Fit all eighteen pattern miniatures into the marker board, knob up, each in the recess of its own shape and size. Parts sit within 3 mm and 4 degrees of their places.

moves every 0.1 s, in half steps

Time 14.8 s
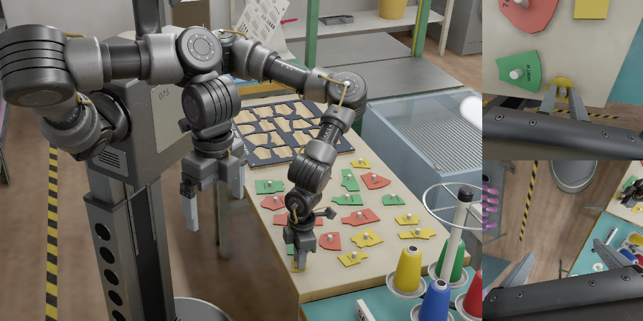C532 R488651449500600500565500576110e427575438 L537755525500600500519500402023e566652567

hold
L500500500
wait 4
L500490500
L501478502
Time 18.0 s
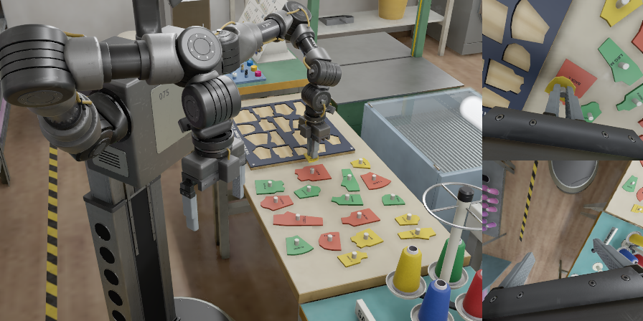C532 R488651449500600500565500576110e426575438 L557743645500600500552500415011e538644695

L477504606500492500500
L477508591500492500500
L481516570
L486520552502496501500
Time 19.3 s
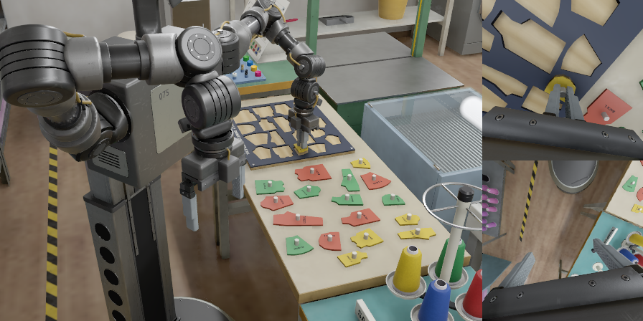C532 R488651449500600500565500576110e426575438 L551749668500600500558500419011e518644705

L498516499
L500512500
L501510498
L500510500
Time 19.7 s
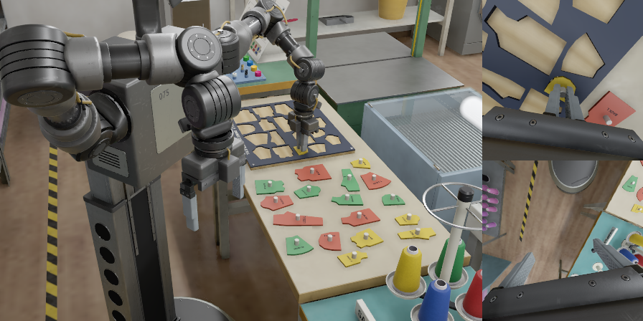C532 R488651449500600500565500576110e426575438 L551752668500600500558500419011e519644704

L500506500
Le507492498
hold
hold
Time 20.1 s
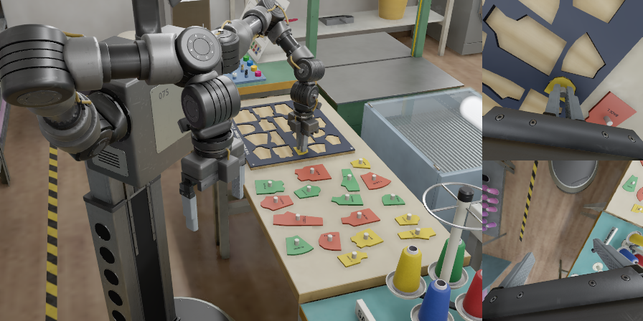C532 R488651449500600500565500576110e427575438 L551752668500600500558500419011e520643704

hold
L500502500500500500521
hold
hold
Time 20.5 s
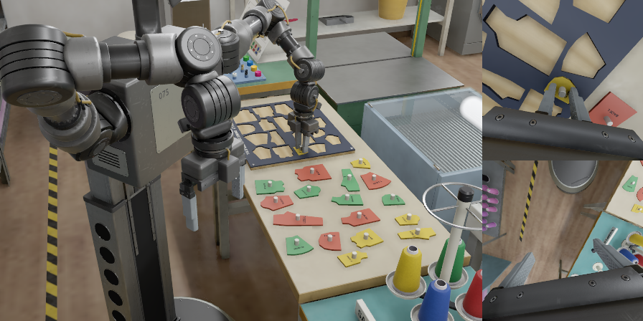C532 R488651449500600500565500576110e427575438 L551752668500600500558500419032e521643704

hold
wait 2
L500496500
L500486500
L509474497
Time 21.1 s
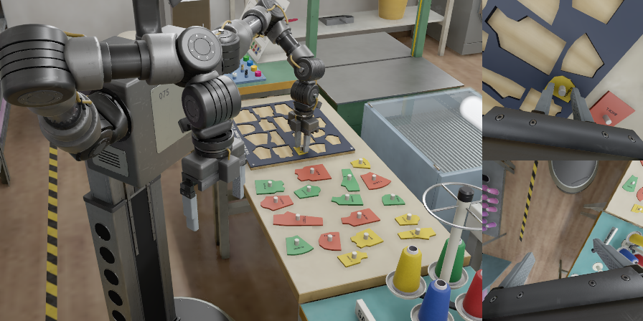C532 R488651449500600500565500576110e427575438 L551750668500600500558500419032e520643704

L524464490
L550464479
L578476469
L599488463
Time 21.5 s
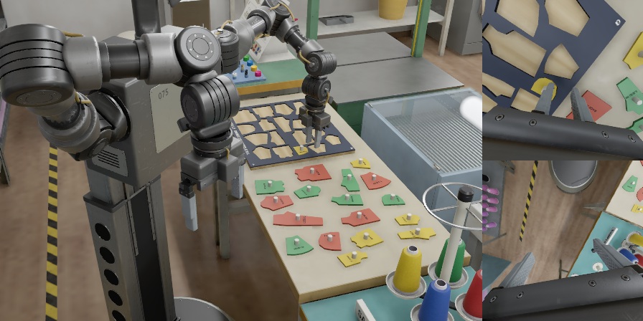C532 R488651449500600500565500576110e427575438 L563745663500600500558500419032e525643702

L603496462
L604500460
L601500461
L597500462
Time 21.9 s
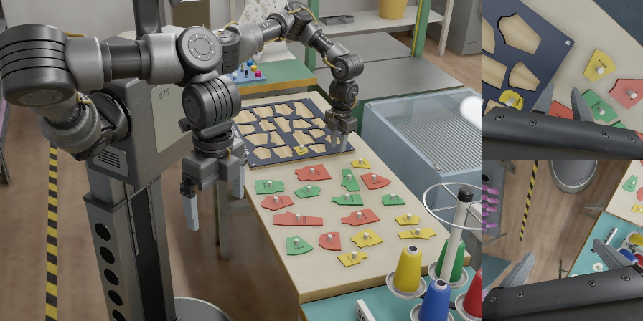C532 R488651449500600500565500576110e427575438 L583744655500600500558500419032e543643691

L592502465
L578510471e560500445
L561516477e550500450
L542518485
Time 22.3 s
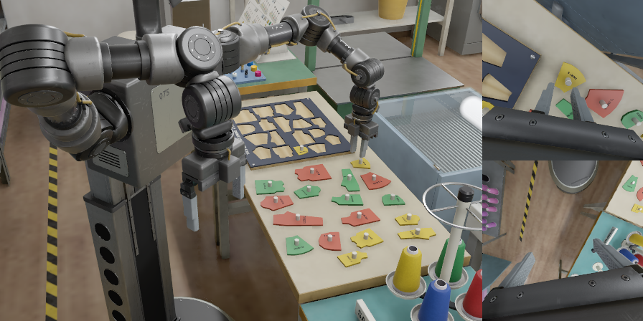C532 R488651449500600500565500576110e427575438 L598747650500600500558500419032e555644680

L521518492
L509512498
hold
hold
hold
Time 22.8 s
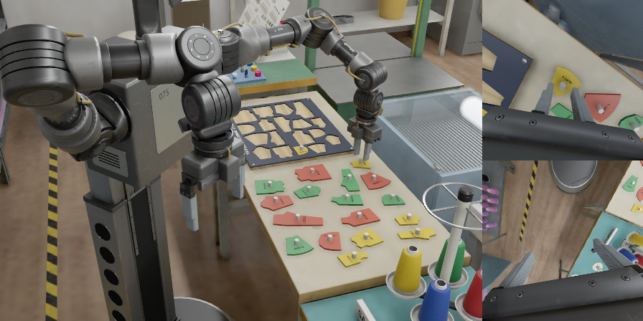C532 R488651449500600500565500576110e426575438 L600749649500600500558500419032e558645677

L498512499
L498522499
L500526500
L500522500
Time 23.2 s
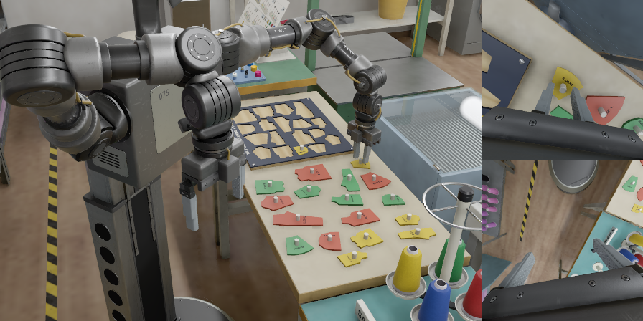C532 R488651449500600500565500576110e426575438 L600752649500600500558500419032e559646676

L500516500
L500510500500500500468
hold
L500502500
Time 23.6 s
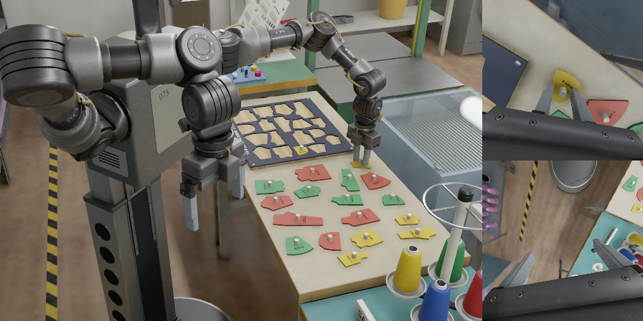C532 R488651449500600500565500576110e426575438 L600755649500600500558500419025e559647675

hold
hold
hold
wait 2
L498492499
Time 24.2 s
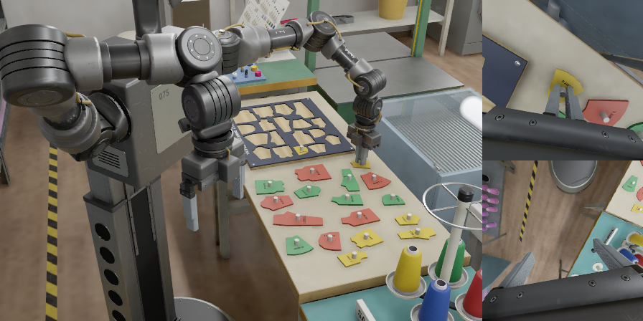C532 R488651449500600500565500576110e427575438 L600755649500600500558500419012e559647675

L498480499
L495460503500494500500
L489448507500484500500
L481452513500472500500
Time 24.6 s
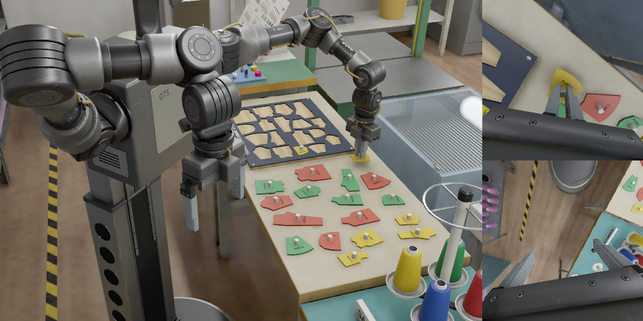C532 R488651449500600500565500576110e427575438 L599747650500600500564500423012e557645678

L475464515500464500500
L471480519500460500500
L471488519500458500500
L471496519500458500500
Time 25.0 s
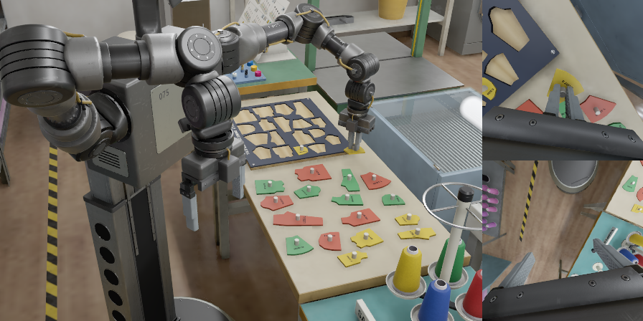C532 R488651449500600500565500576110e427575438 L593743654500600500582500443012e551643684

L470498518500460500500
L471500519500460500500
L471500519500460500500
L471500519500458500500
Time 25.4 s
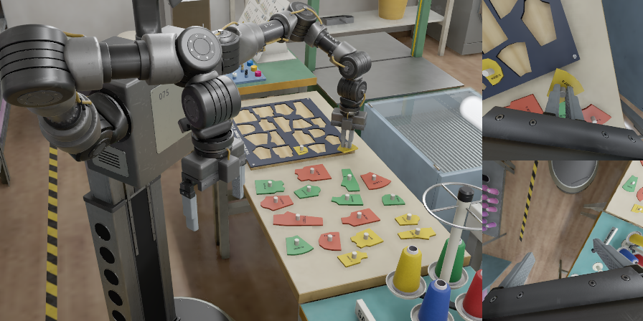C532 R488651449500600500565500576110e427575438 L587743657501600500595500469012e546643689

L471500519499458502500
L471500519499460502500
L471500519500460500500
L471500519500460500500
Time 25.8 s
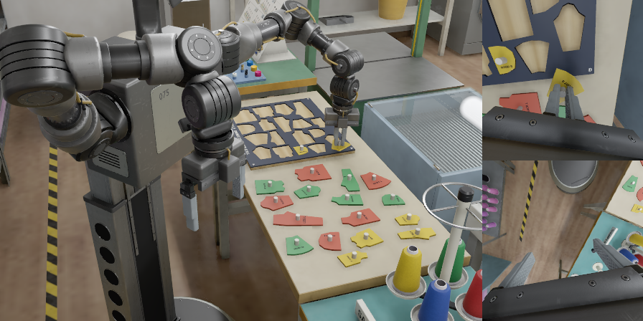C532 R488651449500600500565500576110e427575438 L582743661500600500600500497012e541643693

L470498518500458500500
L470498518500458500500
L471500519500460500500
L471500519500460500500
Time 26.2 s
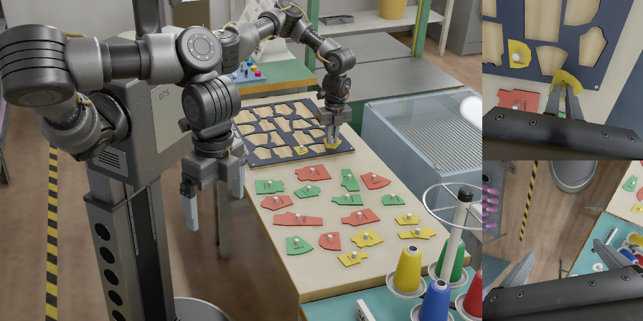C532 R488651449500600500565500576110e427575438 L576743665500600500597500525012e535643697

L471500519500460500500e468504516
L471502519500458500500
L471504519500458500500
L473506519500462500500
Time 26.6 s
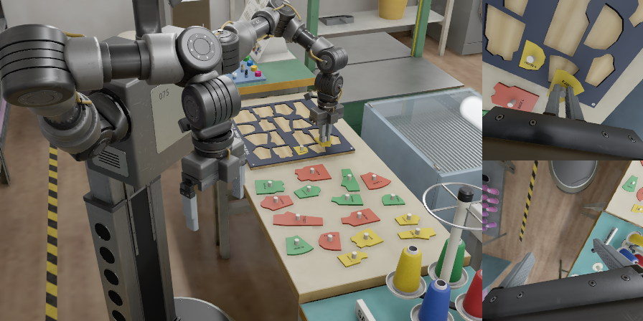C532 R488651449500600500565500576110e427575438 L570743669500600500586500551012e529643700

L477510514500468500500
L480514511500474500500
L484516510500480500500
L489516507500486500500
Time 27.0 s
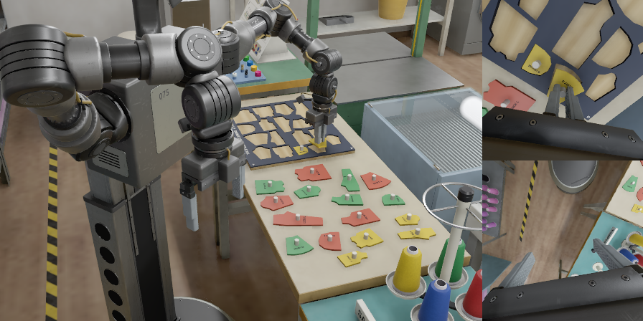C532 R488651449500600500565500576110e427575438 L567746671500600500576500565012e526643701

L494516505500492500500
L498510499
L500506500
hold
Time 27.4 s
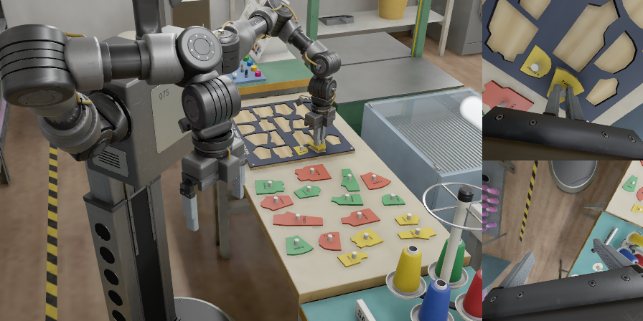C532 R488651449500600500565500576110e427575438 L566748671500600500574500567012e527643701

hold
hold
L500506500
L498514499
L498516499
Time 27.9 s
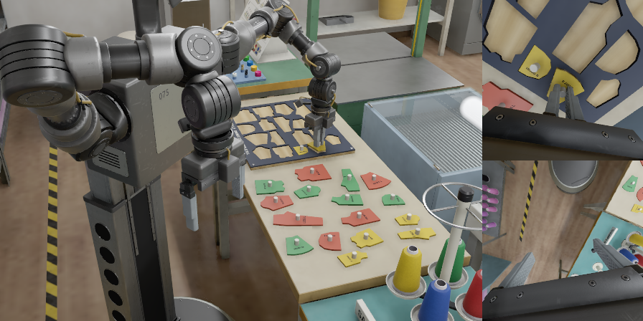C532 R488651449500600500565500576110e427575438 L566750671500600500574500567012e527643701

L500512500
L500510500
L500510500
hold
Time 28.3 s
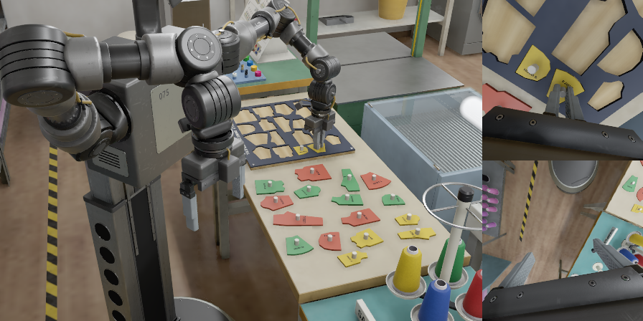C532 R488651449500600500565500576110e427575438 L566752671500600500574500567012e529643700

hold
hold
L500502500500498500521
hold
L500502500500500500500
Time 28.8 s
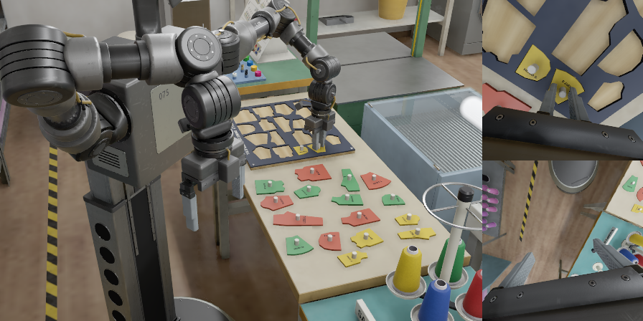C532 R488651449500600500565500576110e427575438 L566752671500600500574500567023e529643700

hold
hold
L498492499
L499480498
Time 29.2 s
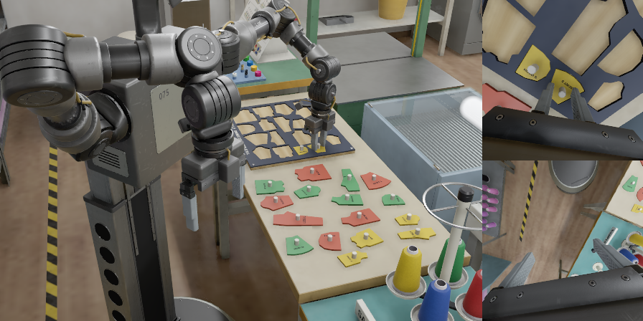C532 R488651449500600500565500576110e427575438 L566752671500600500574500567033e529643700

L503466482500502500500
L510460461500506500500
L515468429500510500500
L518484405500512500500
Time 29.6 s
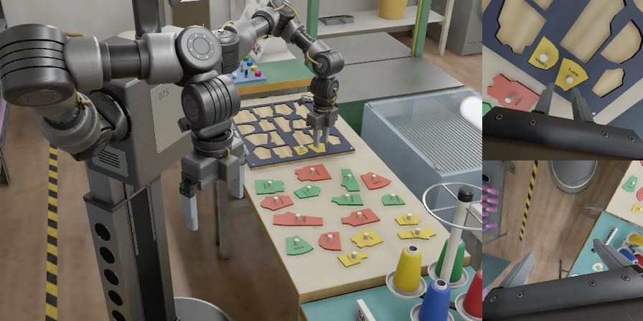C532 R488650449500600500565500576110e427575438 L567746666500600500576500565033e530643699

L519494393500514500500
L520498391500516500500
L520500391500516500500
L520500391500514500500e589498424
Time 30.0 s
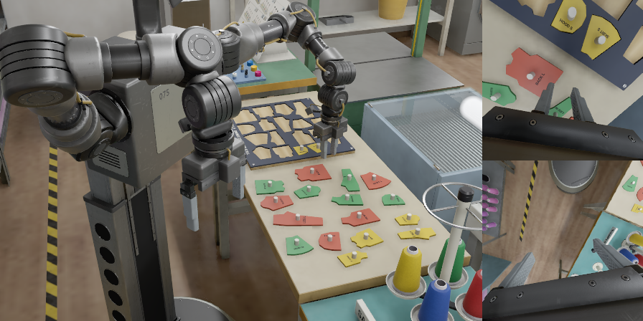C532 R488651449500600500565500576110e427575438 L572744643500600500583499556033e546644688

L521500389499514502500
L522498392500514500500
L520500391500516500500
L519500393500516500500
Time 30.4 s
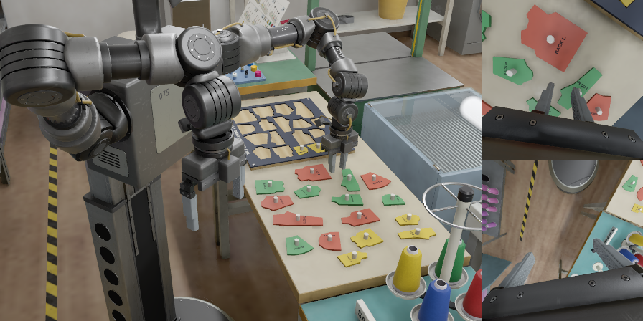C532 R488651449500600500565500576110e427575438 L576744621500600500588499548033e563644671

L518502399500514500500
L517506407500512500500
L514512425500510500500e536500427
L510518445498508499500
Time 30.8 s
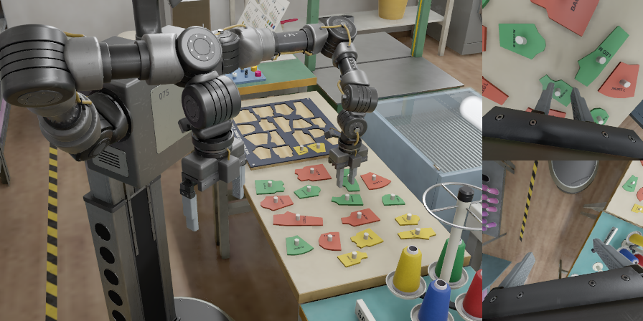C532 R488651449500600500565500576110e426575438 L579746602500600501592500540033e573645653

L505518468
L502516486
L501510496500502500500
hold
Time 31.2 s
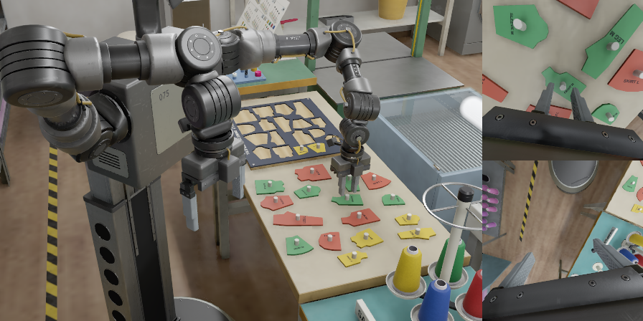C532 R488651449500600500565500576110e426575438 L580749598500600500593500538033e574646648

hold
hold
L500510500
L499520502
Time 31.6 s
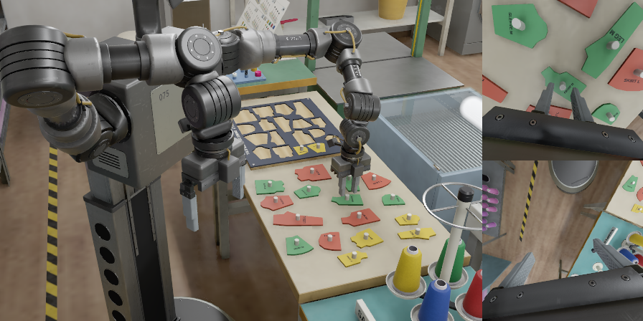C532 R488651449500600500565500576110e426575438 L580749598500600500593500537033e575646648

L499526502
L500524500
L500518500
L501508498500500500468
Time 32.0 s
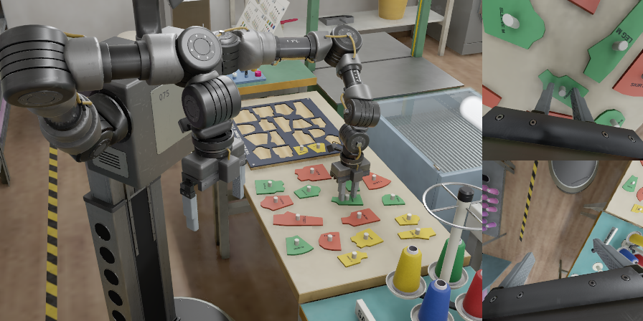C532 R488651449500600500565500576110e426575438 L580754598500600500593500537033e575649647

L498504499
hold
hold
hold
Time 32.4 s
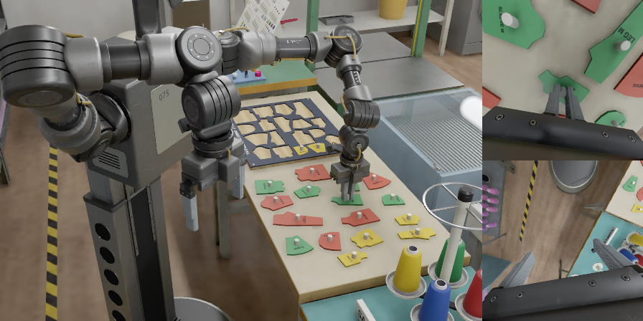C532 R488651449500600500565500576110e426575438 L580755598500600500593500537012e575650647

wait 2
L500492500
L499480502
L495460509500502500500
L489446524500506500500
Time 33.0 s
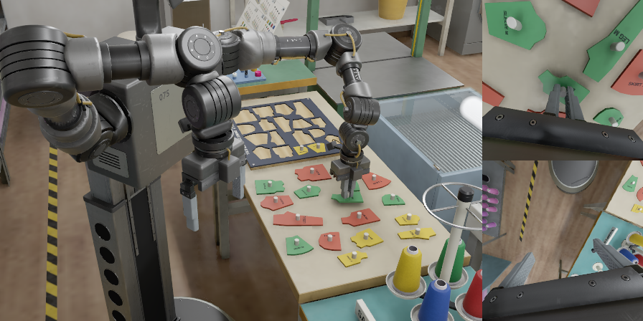C532 R488651449500600500565500576110e426575438 L580751599500600500593500537012e574648649

L474446553500516500500
L459460580500524500500
L452480598500530500500e447484601
L450494604499532502500
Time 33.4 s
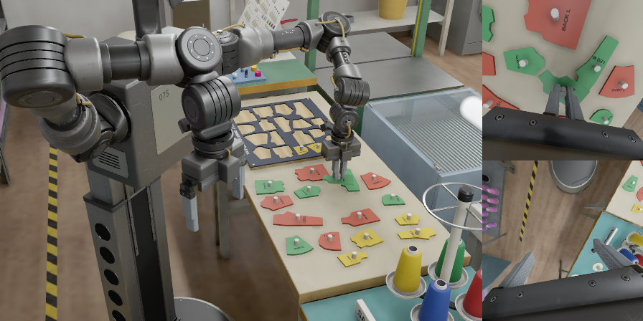C532 R488651449500600500565500576110e427575438 L573743612501600500597499523012e567643665

L450500604499532502500
L448500603500532500500
L448500603500532500500
L448500605502532501500
